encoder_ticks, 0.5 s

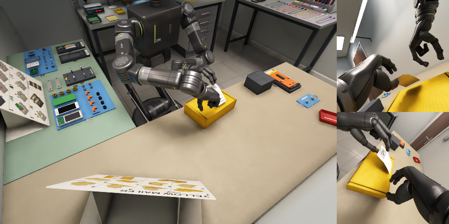R joints 89 35 -73 60 112 -76 -57, 610 -181 933, 1 5 -100, 20 98 5, 32, tips 15 23 124, 23 70 126, 6 70 125, -10 40 66, -21 39 60. L joints 51 0 -74 100 -54 -92 71, 534 -64 959, 87 15 -47, -47 -8 -88, 23, tips 15 -26 124, 24 -65 125, 6 -64 126, -10 -40 66, -21 -39 59. Torso joints 231. Base. Camera 949 -694 1524, -52 44 -73, 65 76 -1
3064,2443,1216,2726,3318,1186,1402,32,15,23,124,23,70,126,6,70,125,-10,40,66,-21,39,60,2626,2049,1206,3181,1430,997,2860,23,15,-26,124,24,-65,125,6,-64,126,-10,-40,66,-21,-39,59,231,0,0,2048

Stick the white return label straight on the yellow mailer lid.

3064,2442,1215,2726,3316,1187,1402,32,15,24,125,24,71,125,6,70,125,-10,40,66,-21,39,60,2643,2029,1193,3143,1442,997,2881,23,14,-27,124,24,-65,125,6,-64,126,-10,-40,65,-21,-40,59,232,0,0,2048
